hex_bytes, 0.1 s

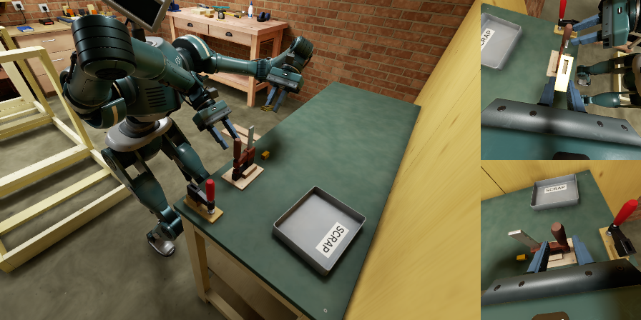R -12 411 557, 60 64 -47, -62 0 -78, 44. L 121 354 681, -42 74 -52, -78 0 62, 22. Base. Camera 568, 3 66 75, 100 -4 0

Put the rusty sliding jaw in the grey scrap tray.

7FA7FD848800800800989800800800800800800FF8800800800
